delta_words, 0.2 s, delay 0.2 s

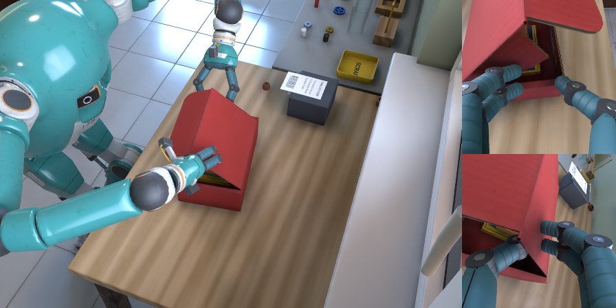R -49 859 677, 43 53 73, 73 -68 6, 1, tips 0 -10 144, 12 8 143, -12 8 144. L -45 894 895, -17 66 -73, -94 11 32, 36, tips 0 27 146, 12 -27 147, -12 -26 147. Base. Camera 1000, 0 78 63, 100 0 0

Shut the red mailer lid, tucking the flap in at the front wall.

R right 1 down 4 away 1 tipaway 0 close 1t500525485i500481491m500481490 L right 1 tipaway 0 open 4t500502500i500495501m500498500 B500500500
